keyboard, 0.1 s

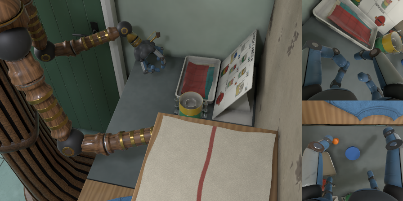R 36 1290 731, 0 100 0, -51 0 86, 169, tips 0 -94 184, 122 0 174, 0 95 183, -127 0 172. L -27 1249 1324, 62 74 -27, 65 -67 -36, 27, tips 0 19 171, 34 0 132, 0 -27 179, -34 0 132. Base. Camera 2155, -5 75 66, 100 6 0

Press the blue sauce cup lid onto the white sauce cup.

R> z26 thumb 0 -3 -1 index 1 0 -1 middle 0 1 -1 ring -5 0 -4 L> thumb 0 0 -1
